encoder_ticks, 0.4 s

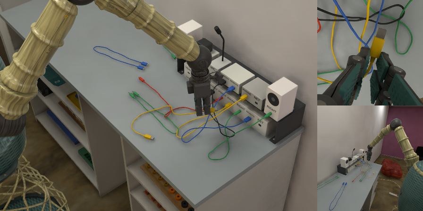R joints 148 13 -23 104 -1 -38 10, 683 -528 1006, 4 -7 -100, -57 -82 3, 13. Torso joints 613. Base. Camera -214 -1402 2202, 45 57 -68, 76 -65 -4
3730,2193,1788,3230,2037,1613,2158,13,613,0,0,2048

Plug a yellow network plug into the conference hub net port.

3677,2300,1843,3039,1938,1524,1946,0,613,0,0,2048
